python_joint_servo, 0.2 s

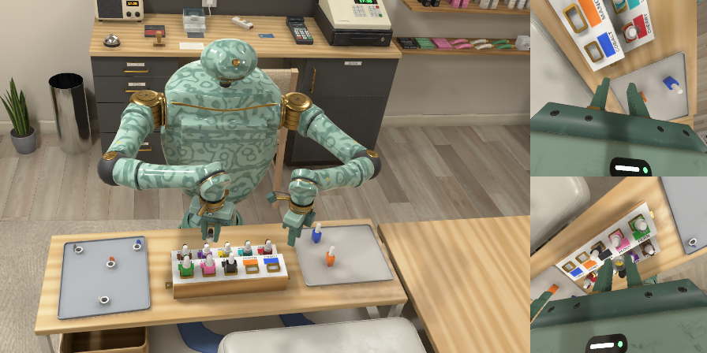R joints 97 20 -76 90 135 -128 -46, 508 -51 200, 0 0 -100, -31 -95 0, 22. L joints 89 40 -73 105 132 -129 -17, 488 198 157, 0 0 -100, -80 60 0, 32. Torso joints 319. Base. Camera 1553 -163 1268, -76 18 -62, 15 98 9
right.servo_j([1.698, 0.351, -1.334, 1.567, 2.359, -2.241, -0.810])
right.gripper.move(0.022)
left.servo_j([1.559, 0.694, -1.282, 1.826, 2.301, -2.249, -0.299])
left.gripper.move(0.032)
torso.move(0.319)
base.move(0.000, 0.000, 0.000)

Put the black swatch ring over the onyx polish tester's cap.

right.servo_j([1.663, 0.201, -1.298, 1.417, 2.296, -2.264, -0.864])
right.gripper.move(0.000)
left.servo_j([1.529, 0.807, -1.258, 1.876, 2.293, -2.240, -0.205])
torso.move(0.318)
